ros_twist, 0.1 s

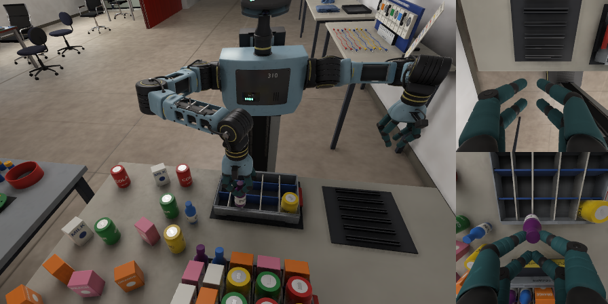R 491 -73 170, 2 0 -100, 8 100 1, 14, tips 18 -14 130, 19 17 131, -19 5 130, -19 -5 130. L 332 402 230, 0 0 -100, -10 -100 0, 14, tips 18 15 131, 19 -15 131, -19 -16 131, -19 15 131. Base. Camera 937 -33 703, -75 -11 -66, -9 99 -6

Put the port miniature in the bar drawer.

right_twist: {linear: {x: -0.230, y: -0.087, z: -0.002}, angular: {x: 0.00, y: 0.00, z: 0.00}}
right_gripper: {position: 0.000}
right_thumb: {thumb_x: 0.000, thumb_y: 0.000, thumb_z: 0.000}
right_index: {index_x: 0.000, index_y: 0.000, index_z: 0.000}
right_middle: {middle_x: 0.000, middle_y: 0.000, middle_z: 0.000}
right_ring: {ring_x: 0.000, ring_y: 0.000, ring_z: 0.000}
left_twist: {linear: {x: 0.000, y: 0.000, z: 0.000}, angular: {x: 0.00, y: 0.00, z: 0.00}}
left_gripper: {position: 0.014}
left_thumb: {thumb_x: 0.000, thumb_y: 0.000, thumb_z: 0.000}
left_index: {index_x: 0.000, index_y: 0.000, index_z: 0.000}
left_middle: {middle_x: 0.000, middle_y: 0.000, middle_z: 0.000}
left_ring: {ring_x: 0.000, ring_y: 0.000, ring_z: 0.000}
cmd_vel: {linear: {x: 0.000, y: 0.000}, angular: {z: 0.00}}
